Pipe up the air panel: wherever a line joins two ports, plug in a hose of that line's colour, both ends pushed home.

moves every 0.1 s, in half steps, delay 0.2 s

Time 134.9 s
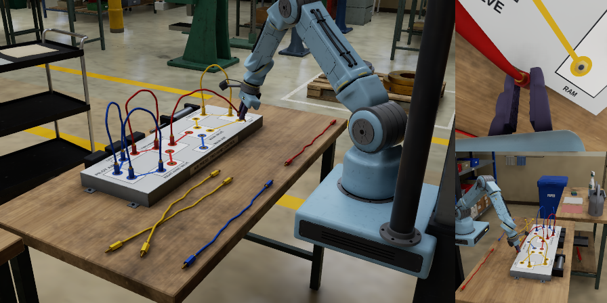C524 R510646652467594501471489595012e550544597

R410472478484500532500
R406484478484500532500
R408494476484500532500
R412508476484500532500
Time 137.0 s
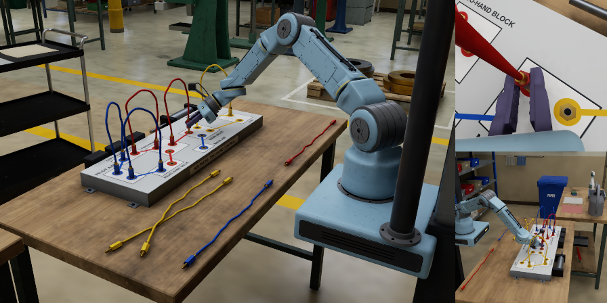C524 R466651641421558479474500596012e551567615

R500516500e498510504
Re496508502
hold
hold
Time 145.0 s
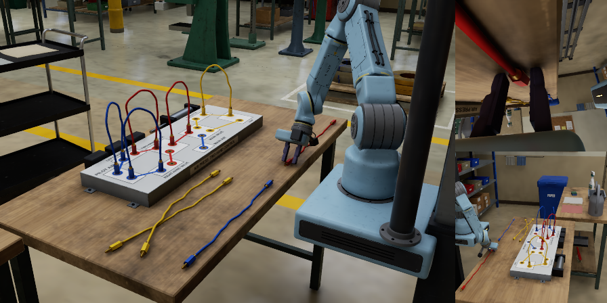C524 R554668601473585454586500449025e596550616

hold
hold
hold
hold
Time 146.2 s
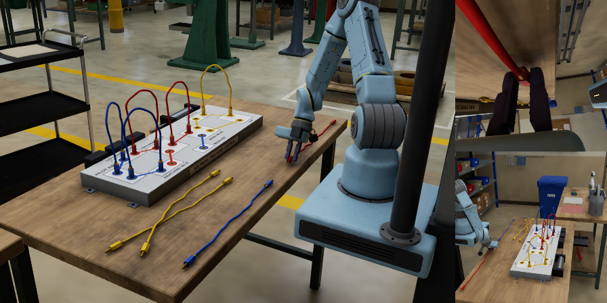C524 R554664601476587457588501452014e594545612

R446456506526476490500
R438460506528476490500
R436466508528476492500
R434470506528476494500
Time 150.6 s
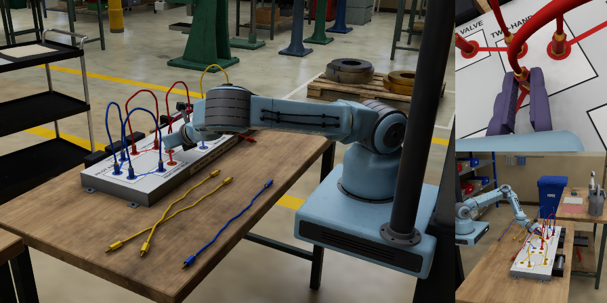C524 R457652602439553559570500571014e502588501

hold
hold
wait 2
R500518500
R500530500
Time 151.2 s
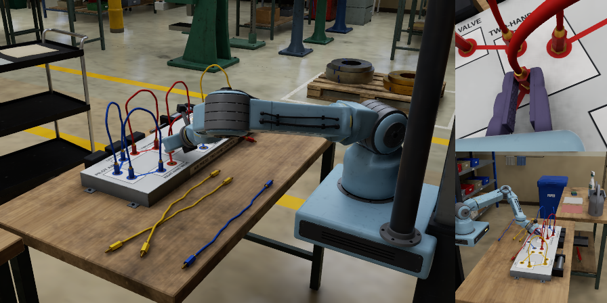C524 R457653602439552560570501571014e502590500

R500540500
R500544500
R500544500
R500542500
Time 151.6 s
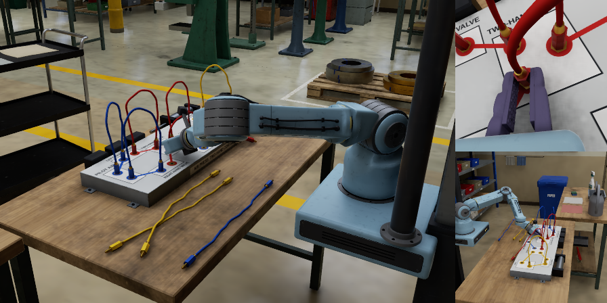C524 R457655602438550560570502571014e501594500

R500530500
R500516500
R500504500
R500494500
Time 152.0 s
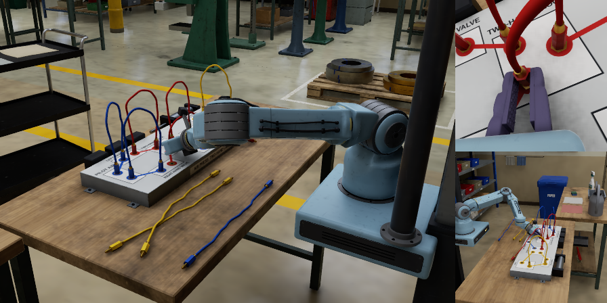C524 R457655602438549561570501571014e501595499

hold
R502492500
hold
hold
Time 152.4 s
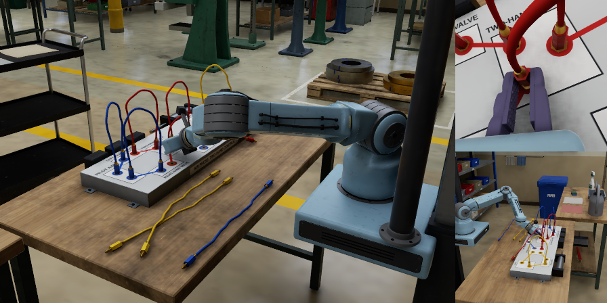C524 R457655602439553559570500571014e501591501

R502494500500500500512
hold
hold
R500502496500500500500
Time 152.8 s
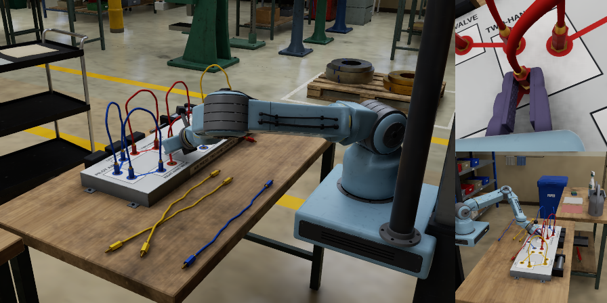C524 R457654603439553559570500571022e501590501

R506490494
R516468488
R522454486496496494500
R520456484486490484500
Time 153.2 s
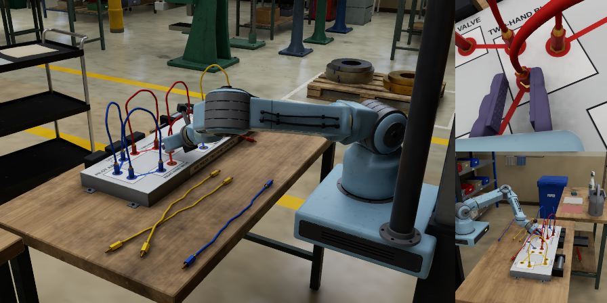C524 R458652602439553559570500571026e502589500

R522458488480484478500
R526460492480480476500
R534470504482478476500
R540482520482478474500
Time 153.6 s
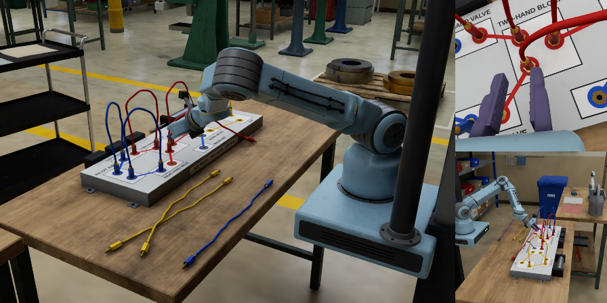C524 R463642598441565548563500578026e507569505

R546492532482478472500
R548498538484478472500e510468576
R550502542486476474500e502486570
R548504544488476474500
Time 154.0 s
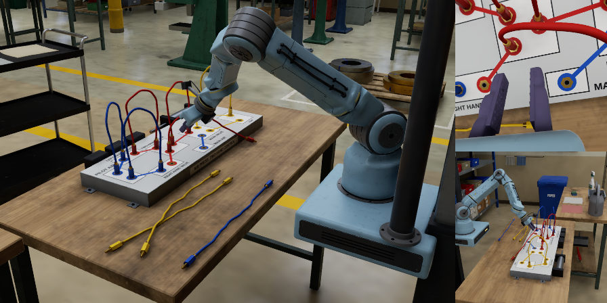C524 R472638603449581529549500587026e513551521

R552506546488476474500
R556506548490474474500
R558506552492470476500
R558506554494470478500
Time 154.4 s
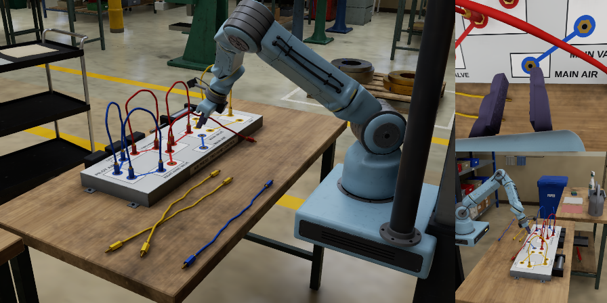C524 R483639613462592512531500595026e514549536

R560508556498470480500e494522558
R562506558498468480500
R566508560500466484500
R570510562500464488500
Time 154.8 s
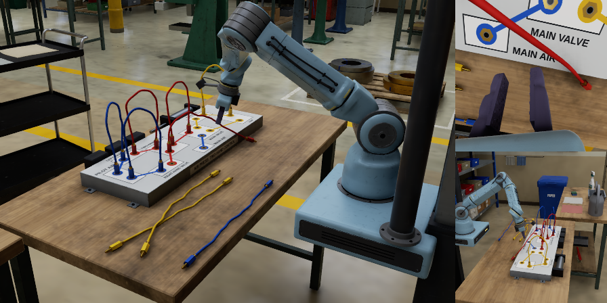C524 R496640624476597502508500600026e513552550

R568512560500464492500
R564518560500464498500
R558522552500464502500e516520566
R546522542498464506500e516520560
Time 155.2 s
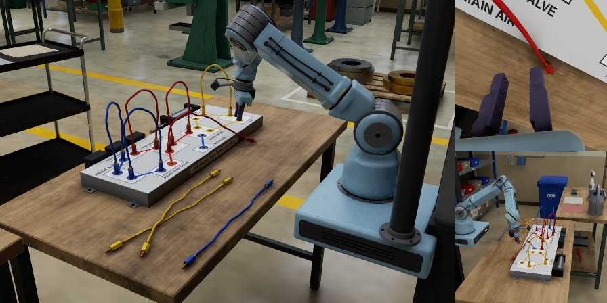C524 R511642638484599497481500598026e515556565

R528518526498472506500
hold
R500500500500498500500
hold
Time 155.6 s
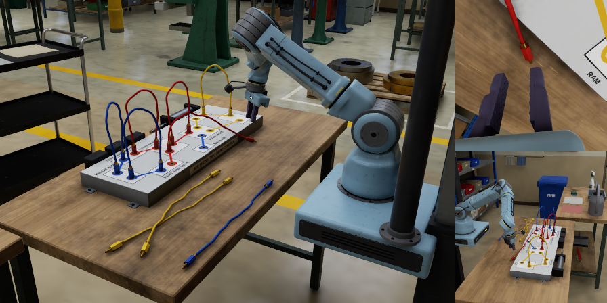C524 R520647646482598492459500591026e519560578

hold
R500530500506498488500
R498560500512498478500
R494568500512498474500
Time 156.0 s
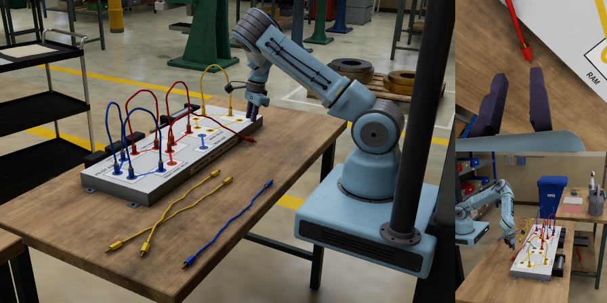C524 R520647646483598492458500591026e519560578

R500558500512498474500
R502548500512498478500
R500536498508498484500
R500524500504498490500
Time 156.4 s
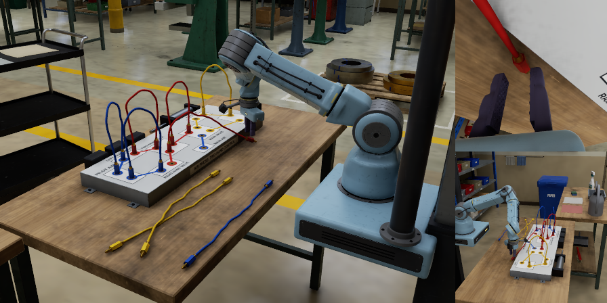C524 R520661646502600501457500590026e510573574

R500518502502500496500
R502516500
R502512498
hold
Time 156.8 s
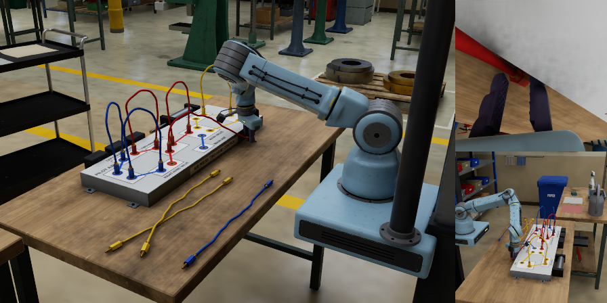C524 R520666646508600504456500590026e506579572

hold
R500500500500500500474
hold
hold
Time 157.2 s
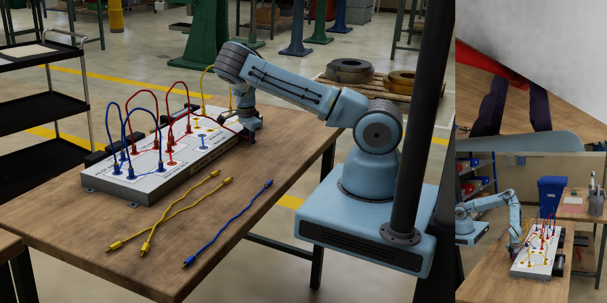C524 R520667646508600504456500590026e506580572

hold
hold
hold
hold
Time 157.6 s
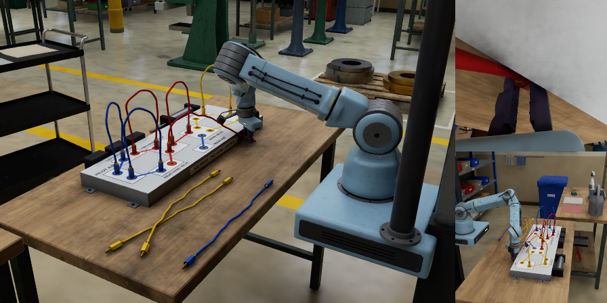C524 R520667646508600504456500590012e506580572

hold
R498476500498504506500
R496452496496508512500e514462500
R484440478492512518500
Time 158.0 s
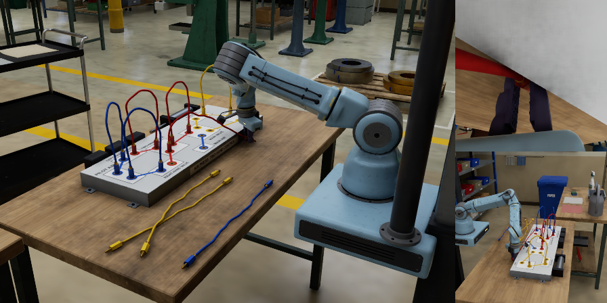C524 R520667645508600504456500590012e506580572

R466436458490518524500
R452438442488520528500
R444448432490520528500
R440456428492518528500
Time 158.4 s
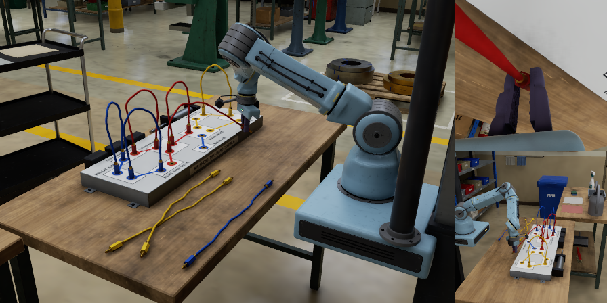C524 R514653639492600498467499594012e510568569

R438458424492518530500
R438462424492520530500e522446448
R438466424494520530500e520454444
R436474422496518530500e520458444
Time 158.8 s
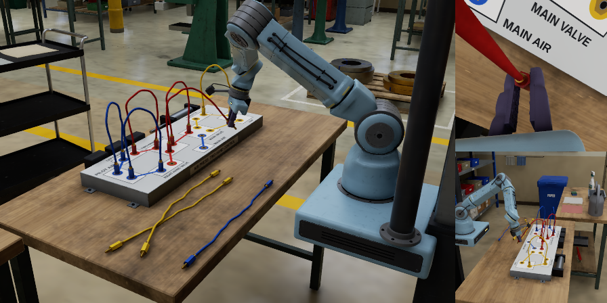C524 R501644623469595495481500598012e516552559

R436478422498518530500e520462446
R434484422498520530500e516470444
R434490420500520532500e512480442
R434496420502518532500e506490440
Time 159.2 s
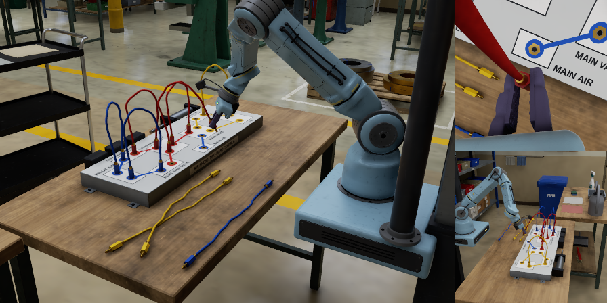C524 R487638606448585498496500600012e520543547

R434500420502520530500e496502436
R432508426502520530500e486516434
R434516436504518530500e476534434
R442524458506518530500
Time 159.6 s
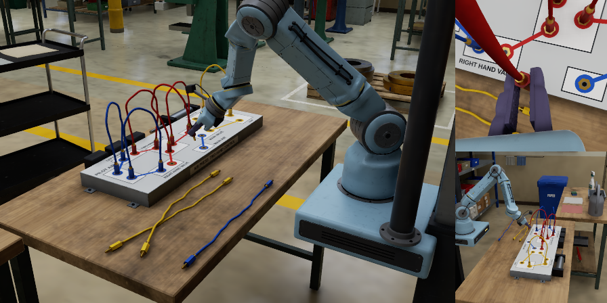C524 R472638588430571508512500599012e521541533

R452528478506518528500
R466528496504512518500
R476526504
R488516506
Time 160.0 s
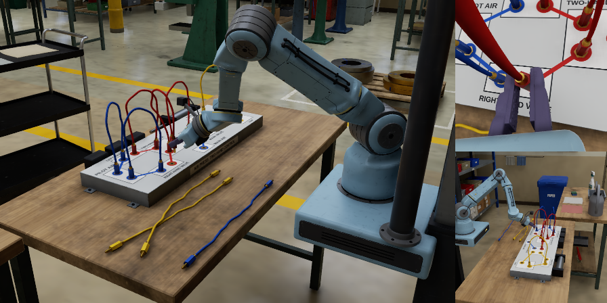C524 R460643580419556520525500597012e514550521

hold
hold
hold
R502510498
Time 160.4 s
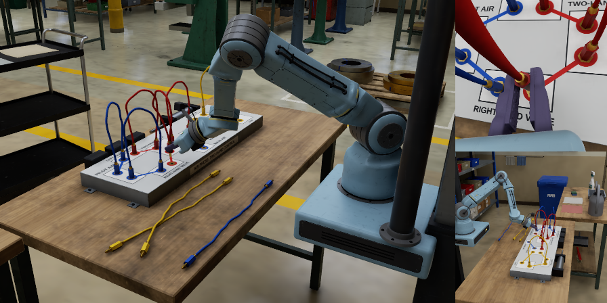C524 R458646581419554521526500597012e511555521

R504522498
R504522498
R502516498
R500514500
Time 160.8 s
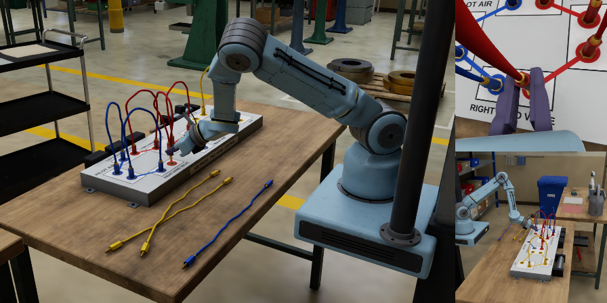C524 R458649581419554521526500597012e510557521

R500516502
R500518500
R500516500
R498512500
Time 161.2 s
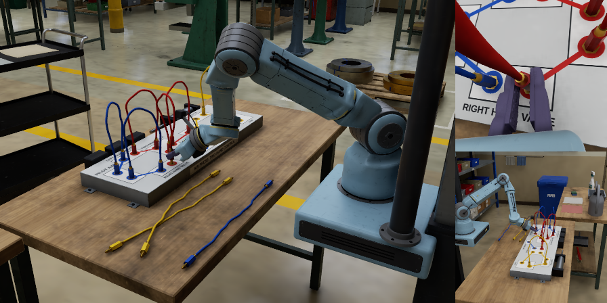C524 R459652580419554521525500597012e508560521

hold
hold
R500516500
R500526500
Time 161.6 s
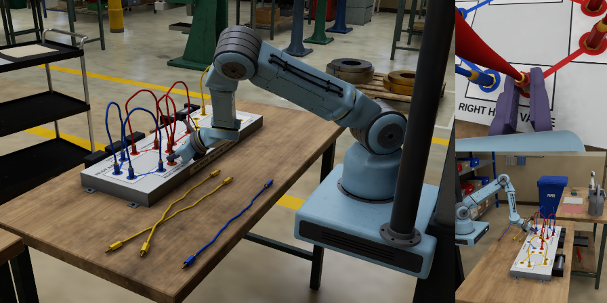C524 R459653580419554521526500597012e507562521

R498534500
R498542500
R500538500
R500536500
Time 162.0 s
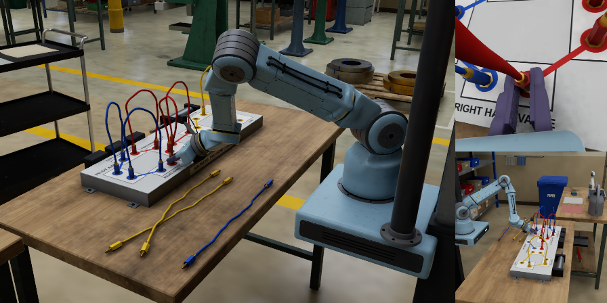C524 R459655580418553521526501597012e506564522

R498524500
R498512500
R500500500
R500492500
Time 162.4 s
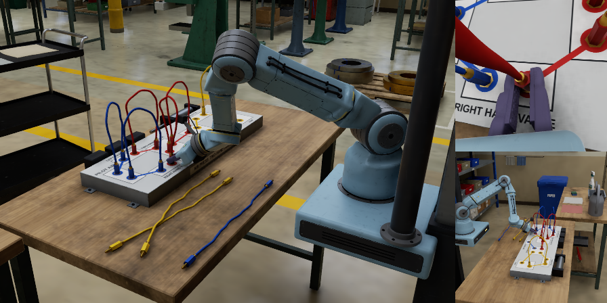C524 R459655580418553521526501597012e506564522

R500490500
R500488500
hold
hold
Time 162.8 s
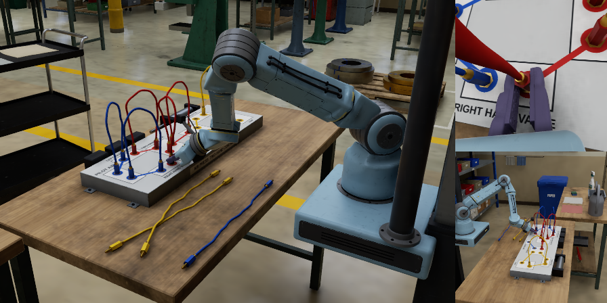C524 R458655580419555521526500597012e507563521

R500490500500500502513
hold
hold
R502504498
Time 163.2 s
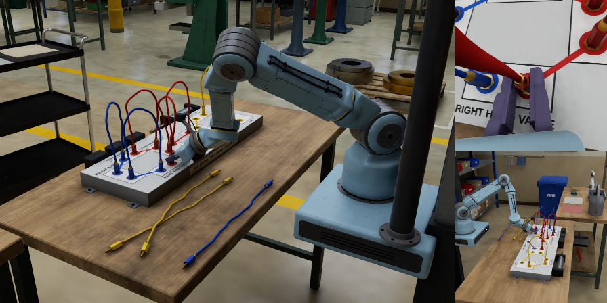C524 R458654581419555522526500597019e507562521

R508492498
R522470498
R530458496498494496500
R530460494496484486500
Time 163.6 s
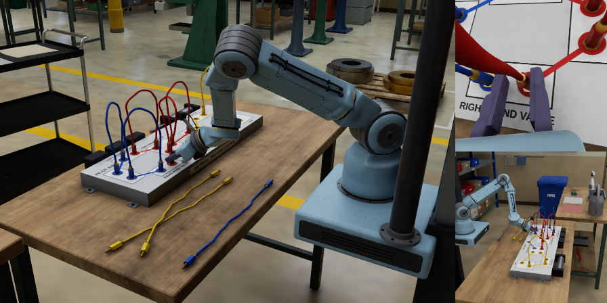C524 R460652580419555521525500597025e508561521

R530466494496476478500
R532468494496474474500
R532470492498474472500
R532470490500472472500
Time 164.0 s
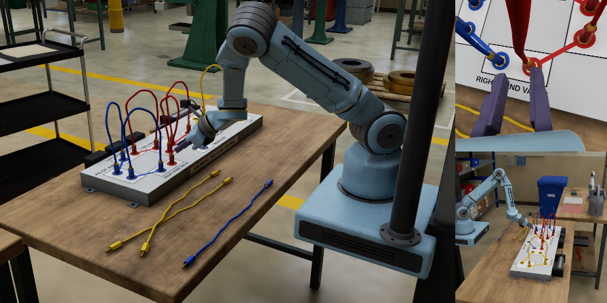C524 R468643579425566507510500599025e517546525

R532472490500474474500
R534472490500474474500
R534472488502474474500
R534472488506472474500
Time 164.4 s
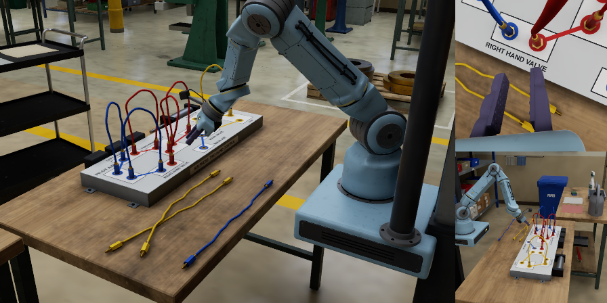C524 R474637577437578495492500600025e523539527

R534472486506472474500e522482480
R534474484506474474500
R532482480508474474500
R528496474510474474500
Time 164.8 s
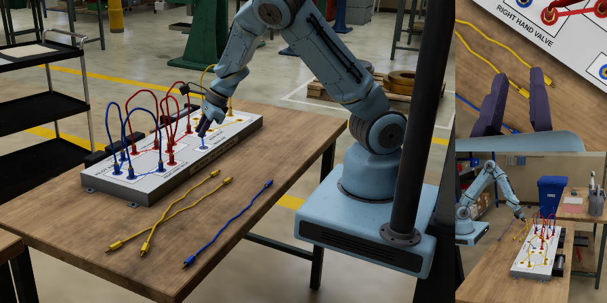C524 R482631574455589487472500596025e530533526

R518516478510474476500
R508534490512474476500
R500544504514474478500
R498546510514472478500
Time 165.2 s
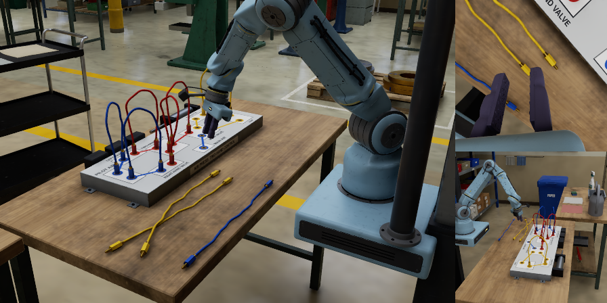C524 R487631570475596487453500588025e531533520

R498546514514472478500
R498546516516474480500
R500542516518474482500
R500536514518474482500e466552470
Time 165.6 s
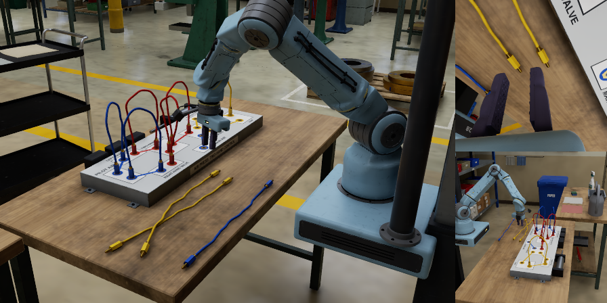C524 R486641572494600495436500576025e521543516

R498534514518474482500
R498530510520474484500
R500526512522474486500
R500522508522474486500
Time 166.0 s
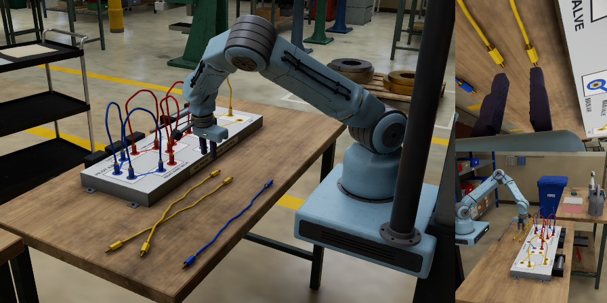C524 R486649575507599508422500562025e514554511

R498516506518480490500
R500506502508490496500
hold
hold
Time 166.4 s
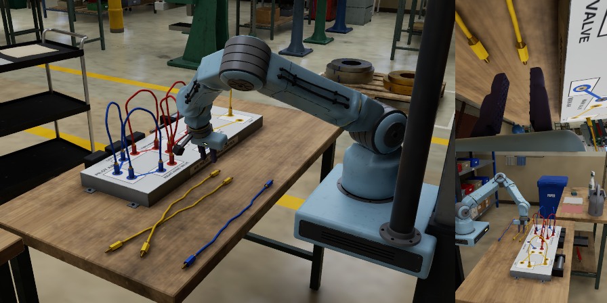C524 R486653577513596524412500548025e511563503

R498502500
R502514504508500496503
R508534512520500490500
R510544512528498486500
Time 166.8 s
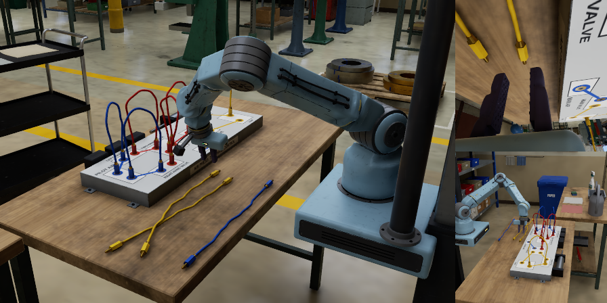C524 R486654577513596525412500548025e511563503

R510544514530498484500
R506536510524498486500
R504528508516498492500
R504522506
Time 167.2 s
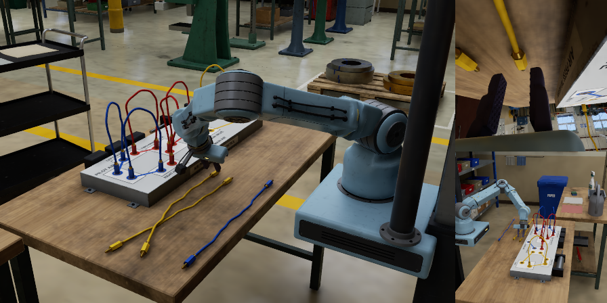C524 R488663580523587543412500547028e508578494

R504518504502500498500
R502514504
R502510502
R502506502
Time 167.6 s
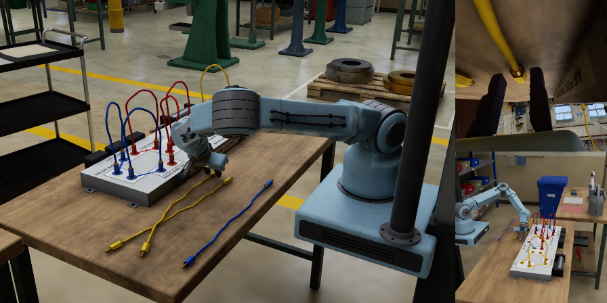C524 R489667581525584548411500546028e506586491

hold
hold
R500502502500500500471
hold
hold
